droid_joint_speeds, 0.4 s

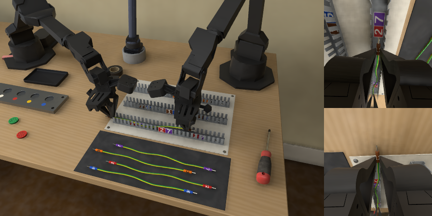R joints 56 50 51 4 70 -30, 383 30 13, 3 17 -99, -100 9 -1, 5. L joints 27 19 102 5 59 -72, 420 269 35, -2 -7 -100, 99 -12 -1, 5. Camera 941 306 566, -74 -15 -66, -18 98 -2

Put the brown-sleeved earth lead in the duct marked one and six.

[0.00, -0.08, -0.15, -0.01, 0.21, 0.10, 0.98, -0.01, -0.11, -0.03, 0.00, 0.12, -0.02, 0.98]
